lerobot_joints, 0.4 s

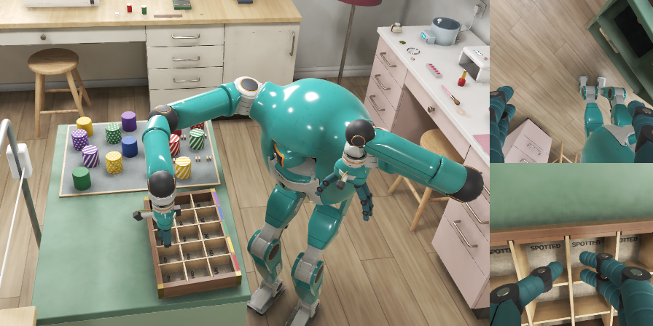R joints 114 48 -75 68 -85 97 -2, 605 -156 78, -9 -6 -99, -67 -73 11, 19, tips 0 -19 145, 12 17 147, -12 17 147. L joints 116 94 -47 130 -53 107 -18, 330 251 247, -1 -1 -100, 0 -100 1, 126, tips 0 75 145, 12 -74 147, -12 -74 147. Torso joints 379. Base. Camera 1407 573 1242, -67 -40 -63, -55 83 6
{"right_j1.pos": 113.7, "right_j2.pos": 48.0, "right_j3.pos": -75.4, "right_j4.pos": 68.3, "right_j5.pos": -84.6, "right_j6.pos": 97.2, "right_j7.pos": -2.0, "right_grip.pos": 15, "right_thumb_x.pos": 0.0, "right_thumb_y.pos": -18.8, "right_thumb_z.pos": 145.4, "right_index_x.pos": 11.5, "right_index_y.pos": 17.3, "right_index_z.pos": 146.9, "right_middle_x.pos": -11.5, "right_middle_y.pos": 17.3, "right_middle_z.pos": 147.0, "left_j1.pos": 115.9, "left_j2.pos": 93.9, "left_j3.pos": -47.1, "left_j4.pos": 130.2, "left_j5.pos": -53.0, "left_j6.pos": 106.6, "left_j7.pos": -17.6, "left_grip.pos": 100, "left_thumb_x.pos": 0.0, "left_thumb_y.pos": 75.1, "left_thumb_z.pos": 145.4, "left_index_x.pos": 11.5, "left_index_y.pos": -74.0, "left_index_z.pos": 146.6, "left_middle_x.pos": -11.5, "left_middle_y.pos": -74.0, "left_middle_z.pos": 146.6, "t1.pos": 379.3, "forward.pos": 0.0, "left.pos": 0.0, "turn_left.pos": 0.0}

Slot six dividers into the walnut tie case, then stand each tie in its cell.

{"right_j1.pos": 114.2, "right_j2.pos": 58.4, "right_j3.pos": -73.2, "right_j4.pos": 76.8, "right_j5.pos": -82.6, "right_j6.pos": 99.9, "right_j7.pos": -2.9, "right_grip.pos": 45, "right_thumb_x.pos": 0.0, "right_thumb_y.pos": -37.8, "right_thumb_z.pos": 145.4, "right_index_x.pos": 11.5, "right_index_y.pos": 36.3, "right_index_z.pos": 146.9, "right_middle_x.pos": -11.5, "right_middle_y.pos": 36.3, "right_middle_z.pos": 147.0, "left_j1.pos": 115.9, "left_j2.pos": 93.9, "left_j3.pos": -47.1, "left_j4.pos": 130.2, "left_j5.pos": -53.1, "left_j6.pos": 106.5, "left_j7.pos": -17.6, "left_grip.pos": 100, "left_thumb_x.pos": 0.0, "left_thumb_y.pos": 75.1, "left_thumb_z.pos": 145.4, "left_index_x.pos": 11.5, "left_index_y.pos": -74.0, "left_index_z.pos": 146.6, "left_middle_x.pos": -11.5, "left_middle_y.pos": -74.0, "left_middle_z.pos": 146.6, "t1.pos": 379.4, "forward.pos": 0.0, "left.pos": 0.0, "turn_left.pos": 0.0}
